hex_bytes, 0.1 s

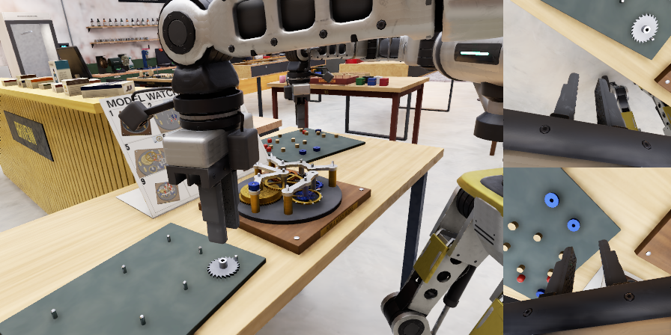R 132 241 991, 0 100 0, 0 0 -100, 30. L -47 196 334, 0 100 0, 39 0 92, 22. Base. Camera 363, -3 36 93, 100 7 0

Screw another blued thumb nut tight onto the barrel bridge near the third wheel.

8267AE8E77F9801755B96800800800800800800CC5800800800
